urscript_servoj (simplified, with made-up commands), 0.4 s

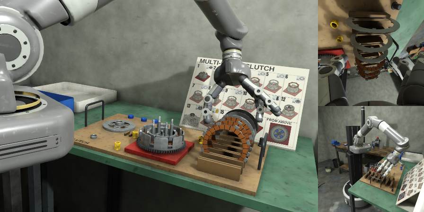R joints 4 51 9 69 -56 96 52, 668 -82 125, -27 -35 -90, 40 -89 23, 131, tips 0 -79 176, 30 125 157, 0 76 178, -30 125 157. Torso joints 781. Camera -69 -545 360, 66 71 -25, 74 -66 7
servoj([0.0711, 0.8844, 0.1631, 1.2117, -0.9828, 1.6746, 0.9098])
rq_move(35)
set_thumb([0.000, -0.079, 0.176])
set_index([0.030, 0.125, 0.157])
set_middle([0.000, 0.076, 0.178])
set_ring([-0.030, 0.125, 0.157])
set_torso([0.781])

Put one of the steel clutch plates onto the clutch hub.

servoj([0.0967, 0.9459, 0.1681, 1.1946, -0.9507, 1.6156, 0.9139])
rq_move(52)
set_thumb([0.000, -0.077, 0.177])
set_index([0.030, 0.122, 0.160])
set_middle([0.000, 0.070, 0.179])
set_ring([-0.030, 0.121, 0.160])
